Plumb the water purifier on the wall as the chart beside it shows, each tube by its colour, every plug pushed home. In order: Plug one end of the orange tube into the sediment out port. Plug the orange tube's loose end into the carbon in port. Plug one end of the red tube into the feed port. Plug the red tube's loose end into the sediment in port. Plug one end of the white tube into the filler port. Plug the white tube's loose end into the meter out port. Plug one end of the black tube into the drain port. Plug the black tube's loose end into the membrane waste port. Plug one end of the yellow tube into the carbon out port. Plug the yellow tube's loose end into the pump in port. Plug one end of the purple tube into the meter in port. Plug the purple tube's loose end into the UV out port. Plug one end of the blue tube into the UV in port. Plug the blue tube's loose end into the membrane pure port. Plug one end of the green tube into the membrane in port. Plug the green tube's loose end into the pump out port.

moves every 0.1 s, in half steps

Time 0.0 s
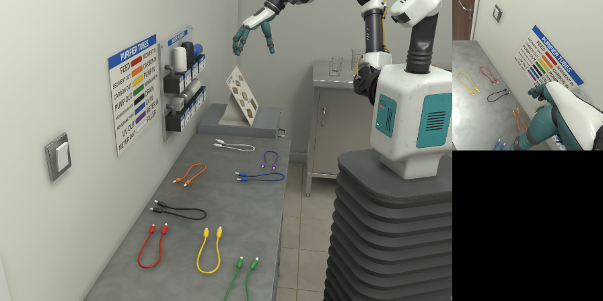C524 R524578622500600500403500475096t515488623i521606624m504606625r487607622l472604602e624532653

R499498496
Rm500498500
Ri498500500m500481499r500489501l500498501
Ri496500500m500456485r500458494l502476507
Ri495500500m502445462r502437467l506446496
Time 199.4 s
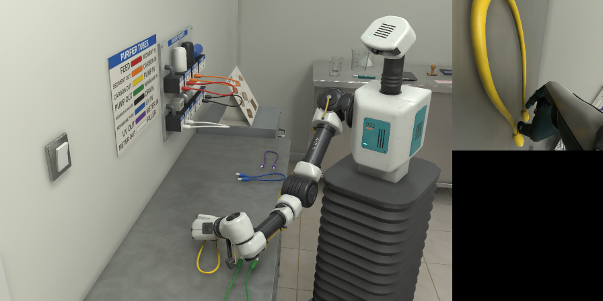C524 R485713558503558581400500503015t515525624i515568626m506543574r490540566l479540559e562683576

Rt500505500i500495500
Rt500509498i501490497r500500499l500500499
Rt500503500i500498499r499500500l500499500
Rr499500500
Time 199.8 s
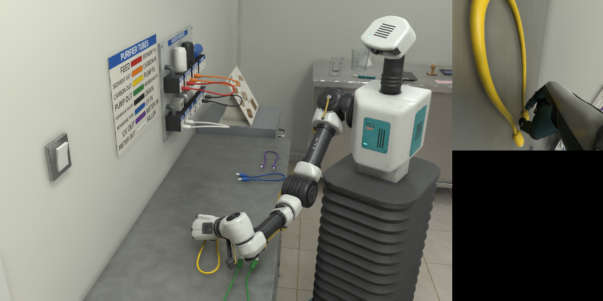C524 R485713558503558581400500503005t515532624i516561624m506543574r490540566l479539559e562683576

Rt499500500i500499500
Rt500507498i501492498m500500498r500500498l500501498
Rt501514496i502485496m500500497r501500497l501500497
Rt500504499i500498499m500500501r501500500l501500500
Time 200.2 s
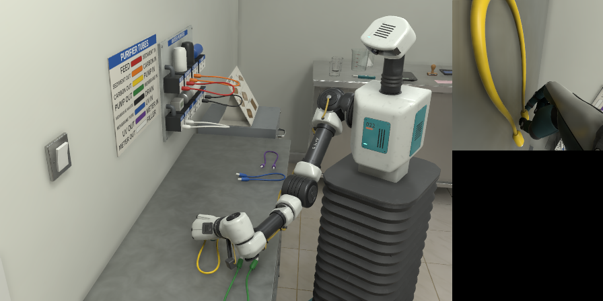C524 R485713558503558581400500503003t515533623i516559624m506543572r490540564l478539558e562683576

Rt502515495i502488495m500500499r500501499l501500500
Rt503525490i504478490m500500497r500500497l500501498
Rt503530487i505473487m500500497r500500497
Rt504533484i505469483m500500497r500500497l500500498
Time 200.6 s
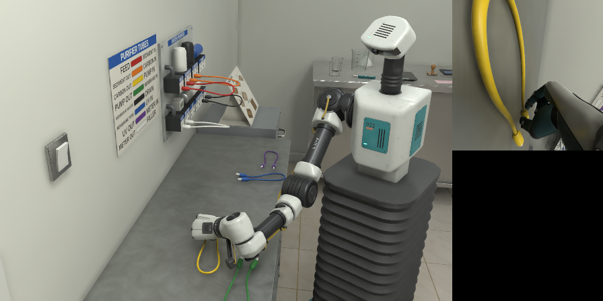C524 R485713558503558581400500503001t514535623i519559624m506543570r490540562l479540556e562682576

Ri504468482m500500497r500500497l500501498
Rt507534483i505467482m500500497l501501498
Rm500500497r500501497l500501498
hold
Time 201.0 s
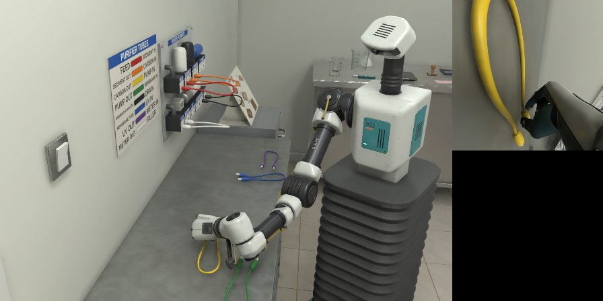C524 R485713558503558581400500503001t513535623i517559624m507543566r490541559l479541553e562683576

Rt508534482m500501497r500501498l500500498
hold
Rr499501498l500501498
hold
hold
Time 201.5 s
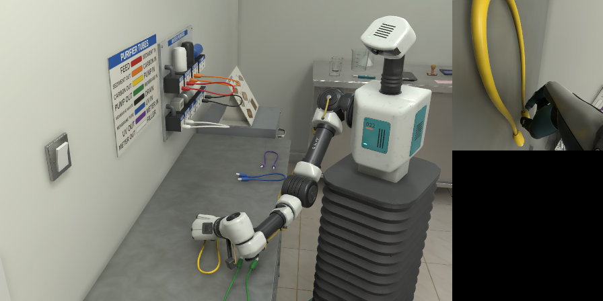C524 R485713558503558581400500503001t514535623i517559624m507544563r490542556l478542551e562683576

R500470498
R499438498
R492404500494500499500
R486386505489498495500
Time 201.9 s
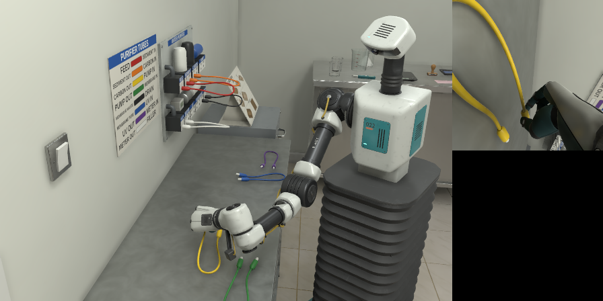C524 R484703558503560580400501503001t514535623i517559624m507544563r490542556l478542551e561681575

R469374507473490491500
R457376508458480485500t509534482m500501499r500501500
R451378504452470486500
R455382499452464492500
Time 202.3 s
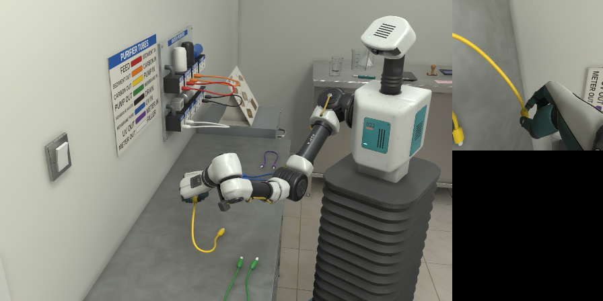C524 R475679558500578563401509489002t516535623i517559624m507545563r490542556l478542551e551675576

R465384493457458497500
R471380491462454505500
R482376491466450510500
R490370491469448515500t503534483
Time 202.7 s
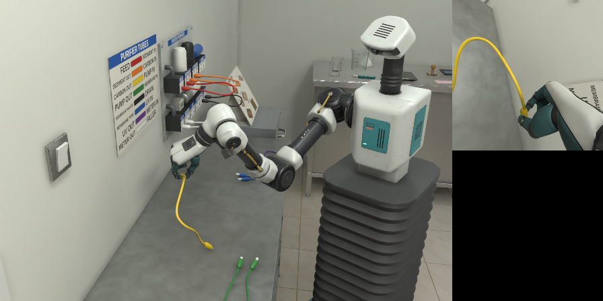C524 R468655555483592536410501456002t519535623i516559624m507545562r490543556l478542551e541667579

R503372495474448520500
R511372497480448524500
R521380499485450527500
R529384501488454530500
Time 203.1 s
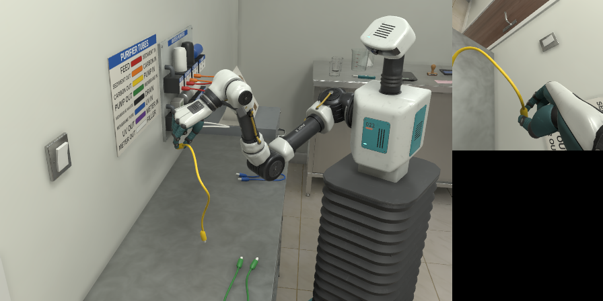C524 R468629553459591511434479428002t519535623i516559624m507545562r490543556l478542551e533659583

R532400502493460529500t501534483i507467481
R532418502494466525500
R528436503497472520500
R524450504498480516500
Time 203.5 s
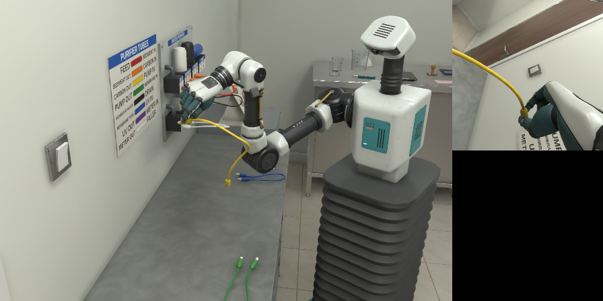C524 R473612553442581495460466415002t518535623i516559624m507545562r490543556l478542551e529654586

R514470502
R508488500500496502500
hold
hold
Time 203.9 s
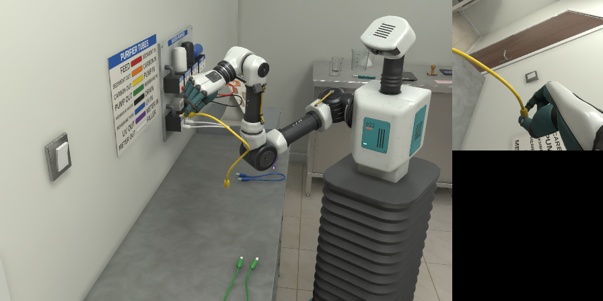C524 R475608553439579492465464413002t518535623i516559624m507545562r490543556l478542551e528653586

hold
Rt501534483
hold
hold
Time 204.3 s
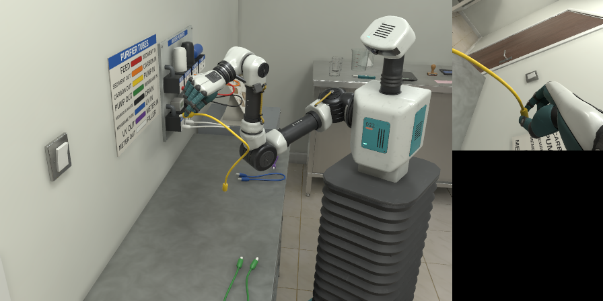C524 R475608553440579492465464413002t517535623i516559624m507545562r490543556l478542551e528653587

hold
hold
hold
B498499498
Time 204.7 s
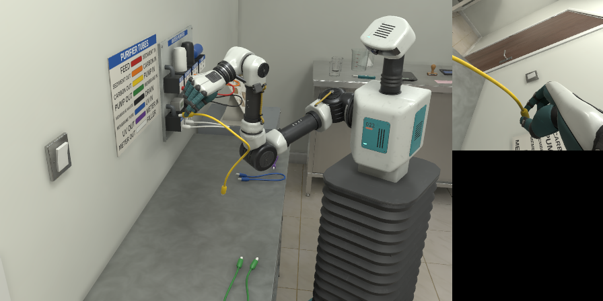C524 R475608553440579492465464413002t514535623i516559624m507545562r490543556l478542551e528653587

B494496493
B488492487
B481489480
B475485473
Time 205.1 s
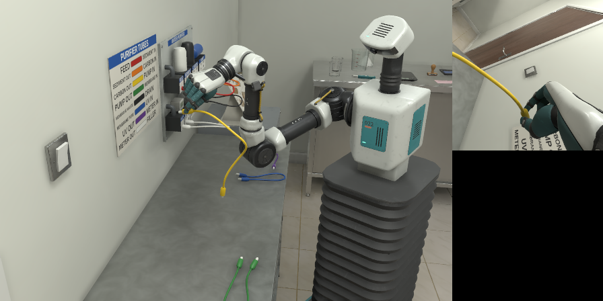C524 R474609564439579494462465415002t514535623i516559624m507545562r490543556l478542551e528653596

B470482467
B466480463
B461477458
B458476454
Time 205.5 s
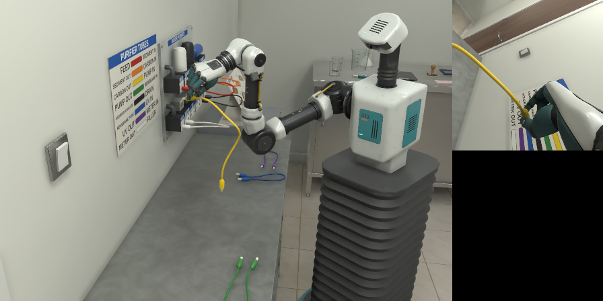C524 R474608598439579500453464419002t514535623i516559624m507545562r490543556l478542551e531653623

B454474450
B452473449
B450472447
Rt507534483 B451472447
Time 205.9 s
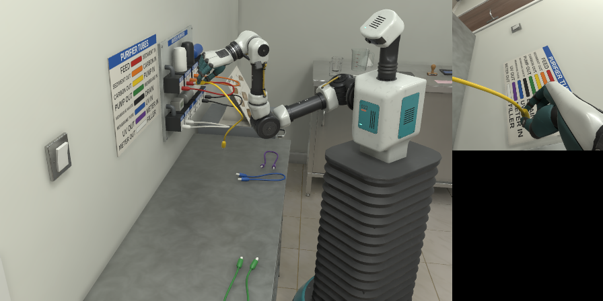C524 R480608645440579509442464427002t513535623i516559624m507545562r490543556l478542551e540653661

B451472447
B452473448
B453473449
B456474452
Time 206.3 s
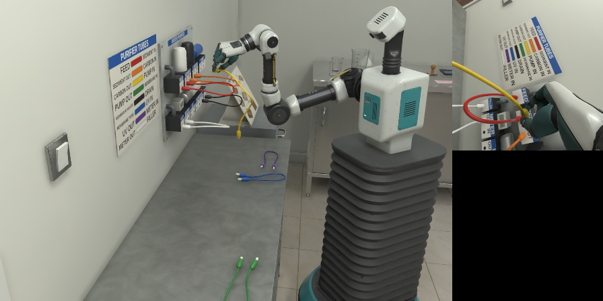C524 R493608691442579519431464437002t514535623i516559624m507545562r490543556l478542551e555653697

B460477457
B464479461
B468482466
B473484471
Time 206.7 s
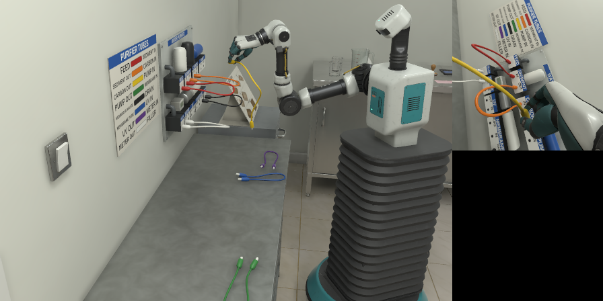C524 R508608725444579525424464446002t514535623i516559624m507545562r490543556l478542551e570653723

B479487477
B486491483
B492495490
hold
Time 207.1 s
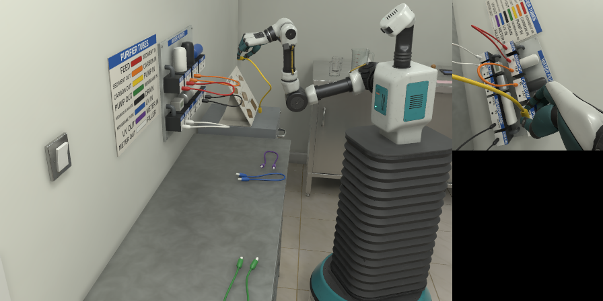C524 R516608740446579528421464450002t514535623i516559624m507545562r490543556l478542551e578653735

hold
hold
hold
hold
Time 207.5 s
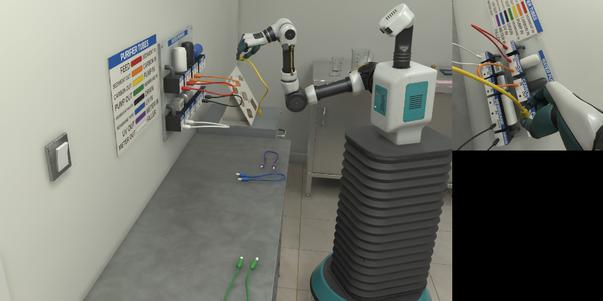C524 R516609739446579528421464450002t514535623i516559624m507545562r490543556l478542551e578653735

hold
hold
Rt508534482
hold
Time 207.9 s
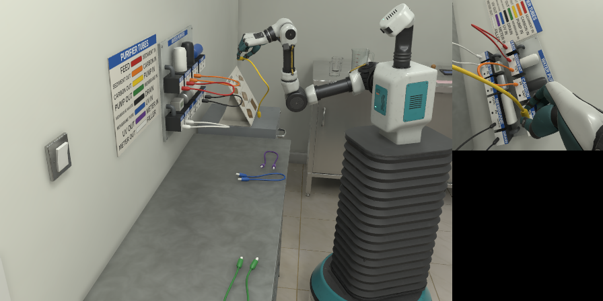C524 R516608739446579528421464450002t514535623i516559624m507545562r490543556l478542551e578653735

hold
hold
hold
hold
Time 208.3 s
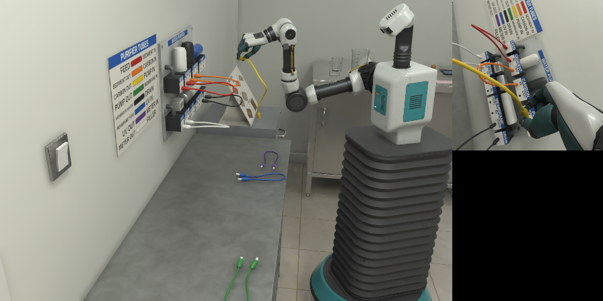C524 R516608739446579528421464450002t516535623i516559624m507545562r490543556l478542551e578653735

R486504497506490501500
R468514494512478501500
R450530494514466502500
R440538491516458504500
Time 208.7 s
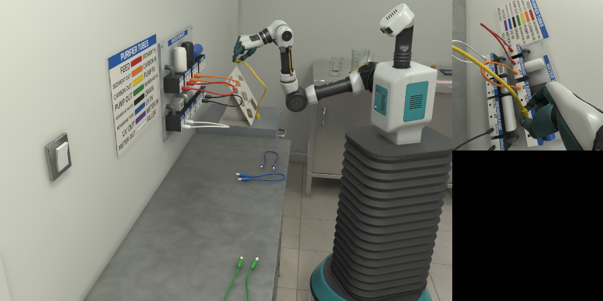C524 R510612738442577526429468437002t517535623i516559624m507545562r490543556l478542551e579654740

R436550492513450507500
R436554492508446510500t504534483
R445556498499450512500
R453552505492454515500
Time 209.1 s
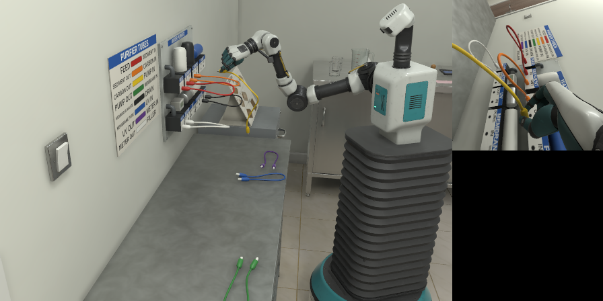C524 R496623736431572508458469415002t517535623i516559624m507545562r490543556l478542551e584658753

R462542513485462517500
R464528520479470517500
R461504517478482515500
R457482508480490514500
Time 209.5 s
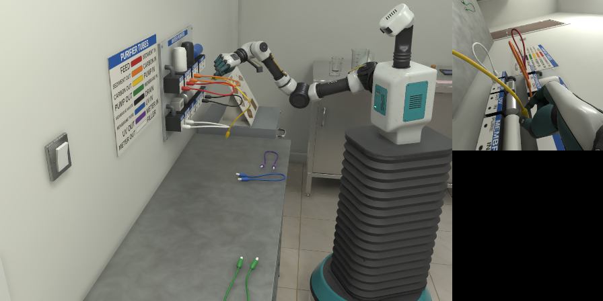C524 R487629739425564484480455413002t517535623i516559624m507545562r490543556l478542551e588657763

R462468488
R471466476497498503500
R486474480
R498488491
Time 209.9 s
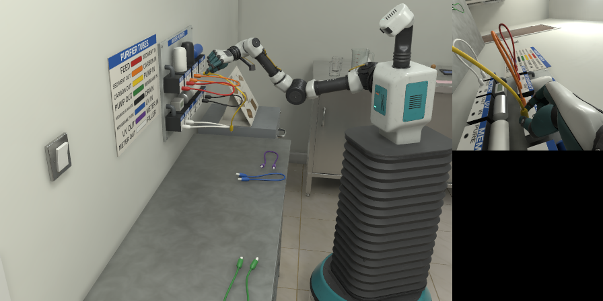C524 R480624736423561479484450415002t517535623i516559624m507545562r490543556l478542551e583651758

R504496499500500500500
hold
R502496499
hold
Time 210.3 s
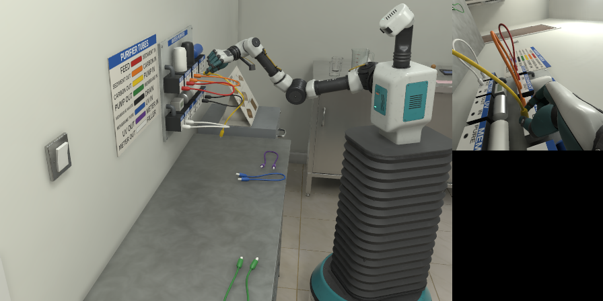C524 R480624736423561479484450415002t517535623i516559624m507545562r490543556l478542551e583651758

Rt503534483i507466481
hold
hold
hold
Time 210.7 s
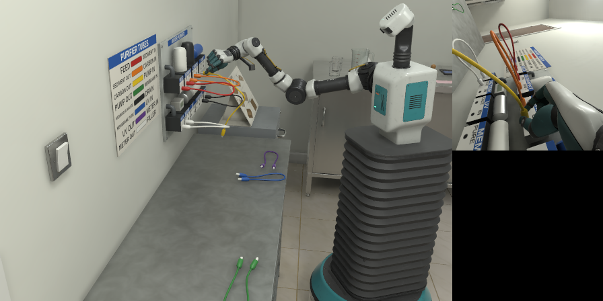C524 R480624736423561479484450415002t516535623i516559624m507545562r490543556l478542551e583651757

hold
hold
hold
hold
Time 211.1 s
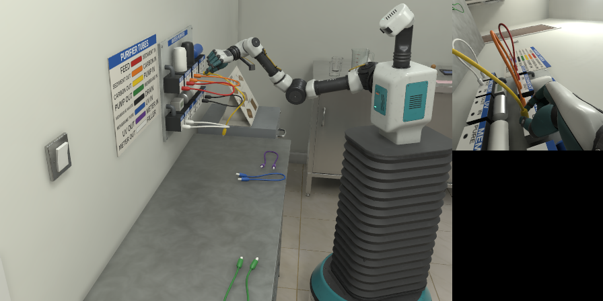C524 R480624736423561479484450415002t516535623i516559624m507545562r490543556l478542551e583651757

hold
hold
hold
hold
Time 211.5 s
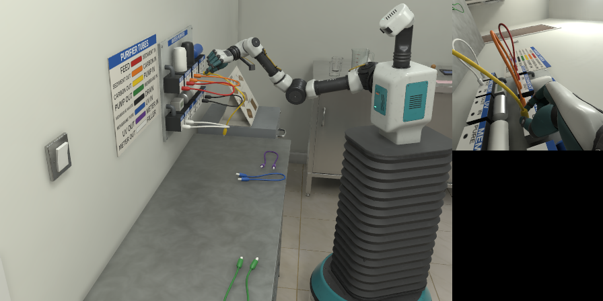C524 R480624736423561479484450415002t515535623i516559624m507545562r490543556l478542551e583651757

hold
hold
hold
hold
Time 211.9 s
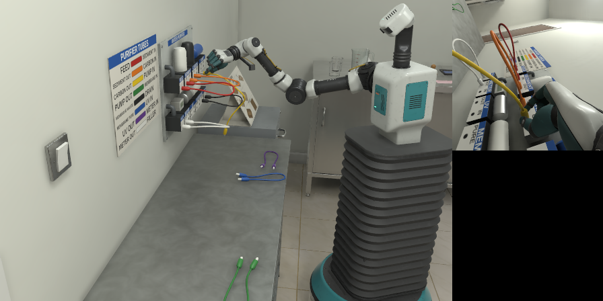C524 R480624736423561479484450415002t515535623i516559624m507545562r490543556l478542551e583651757

hold
hold
hold
hold
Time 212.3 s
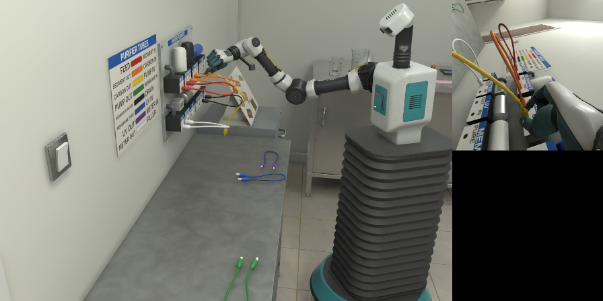C524 R480624736423561479484450415002t515535623i516559624m507545562r490543556l478542551e583651757

hold
hold
hold
hold
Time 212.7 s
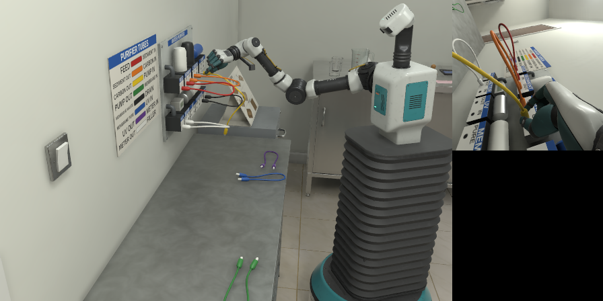C524 R480624736423561479484450415002t515535623i516559624m507545562r490543556l478542551e583651757

hold
hold
hold
hold
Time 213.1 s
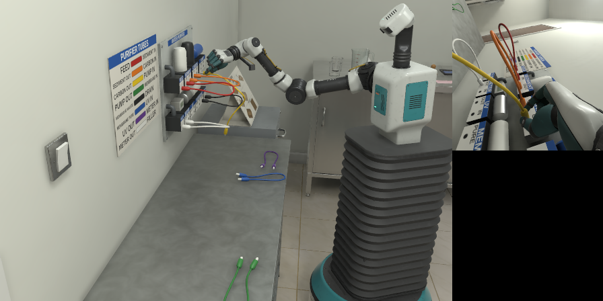C524 R480624736423561479484450415002t515535623i516559624m507545562r490543556l478542551e583651757

hold
hold
hold
hold
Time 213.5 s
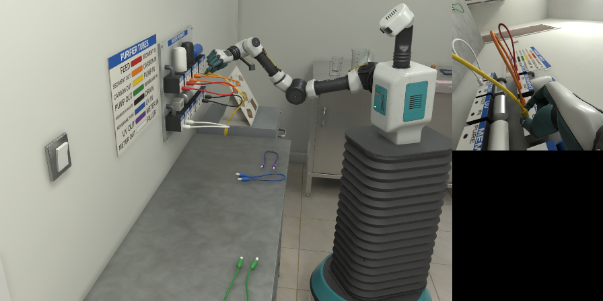C524 R480624736423561479484450415002t514535623i516559624m507545562r490543556l478542551e583651757

hold
hold
hold
hold
hold
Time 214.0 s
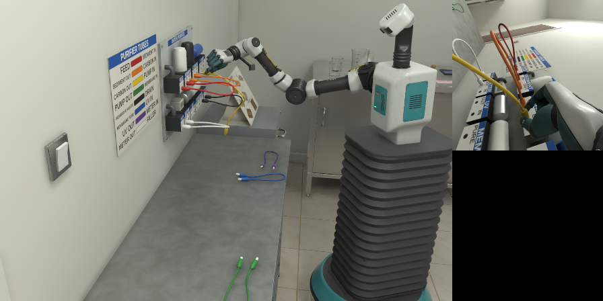C524 R480624736423561479484450415002t514535623i516559624m507545562r490543556l478542551e583651757

hold
hold
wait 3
Rt507534483
hold
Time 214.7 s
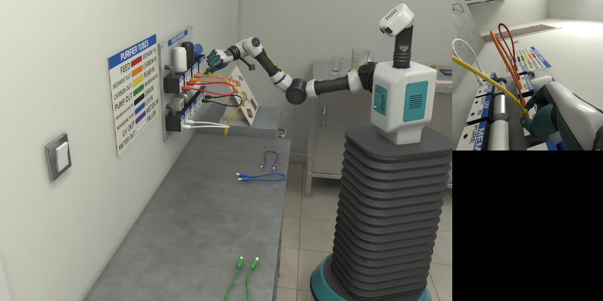C524 R480624736423561479484450415002t514535623i516559624m507545562r490543556l478542551e583651757

hold
R498498500
R492498500
R488498499
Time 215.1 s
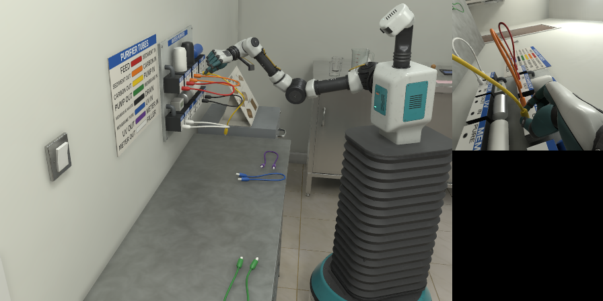C524 R479624736423561479484450415002t515535623i516559624m507545562r490543556l478542551e582650757

R488498499
R490496499
R494494500
R496494501500502498500
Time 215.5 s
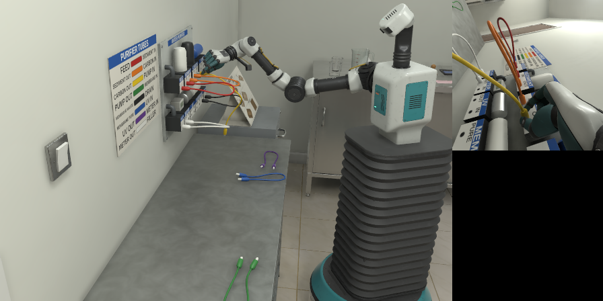C524 R476624736423561479484450415002t515535623i516559624m507545562r490543556l478542551e581647755

R496494499499502496500
R496494499500502494500
R496496499500502494500
R496496499
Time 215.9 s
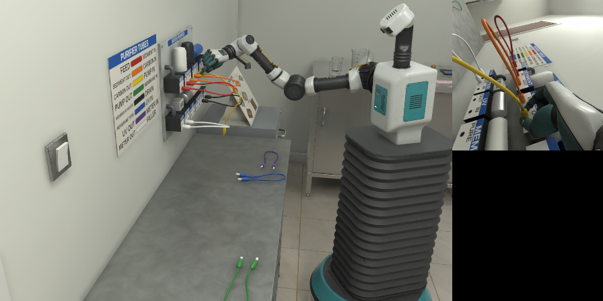C524 R475624736425563479481450415002t515535623i516559624m507545562r490543556l478542551e579645753

hold
hold
hold
hold
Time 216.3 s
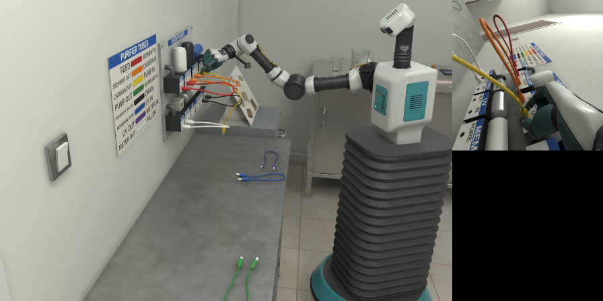C524 R475624736426564479481450415002t516535623i516559624m507545562r490543556l478542551e579644753

R496498501
R491500502
R489500501
R491498502
